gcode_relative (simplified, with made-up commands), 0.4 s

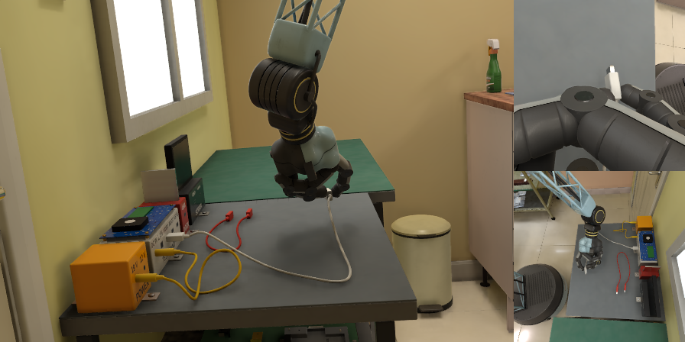R 666 -181 868, -35 -53 -77, -93 30 22, 3, tips 0 3 162, 30 -52 58, 0 30 178, -30 -53 56. Camera 1005 782 1126, -22 -96 -20, -97 24 -10

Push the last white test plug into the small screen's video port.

G91 G1 X17.9 Y-22.7 Z6.0 A9.3 B-10.8 C7.0 S0.0
